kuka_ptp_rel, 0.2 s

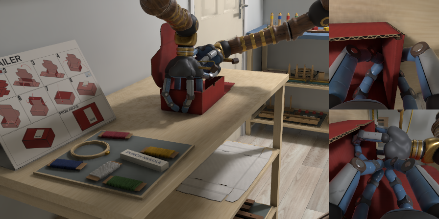R joints 68 33 -98 77 126 -70 -60, 577 -48 120, -2 100 -7, 70 6 71, 10, tips 0 -15 179, 15 0 179, 0 15 179, -14 0 178. L joints 27 67 -117 96 61 -78 39, 559 82 17, -1 19 -98, -75 65 13, 16, tips 0 23 174, 13 -1 168, 1 -13 168, -21 1 174. Torso joints 504. Base. Camera -83 1254 485, 49 -81 -33, -86 -51 -5

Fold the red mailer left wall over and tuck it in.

R: PTP_REL {A1 0.20, A2 -0.06, A3 -0.13, A4 0.08, A5 -0.07, A6 -0.03, A7 -0.02}
R: GRIP(11.3)
R: SET_ring({ring_x -0.9, ring_y 0.4, ring_z 0.3})
L: PTP_REL {A1 -0.09, A2 -0.03, A3 0.03, A4 -0.06, A5 0.00, A6 -0.02, A7 0.03}
L: GRIP(12.4)
L: SET_thumb({thumb_x 0.0, thumb_y -4.9, thumb_z -3.0})
L: SET_index({index_x 4.3, index_y -0.9, index_z 3.1})
L: SET_middle({middle_x 0.0, middle_y -5.4, middle_z 3.1})
L: SET_ring({ring_x 6.3, ring_y 5.1, ring_z -4.9})
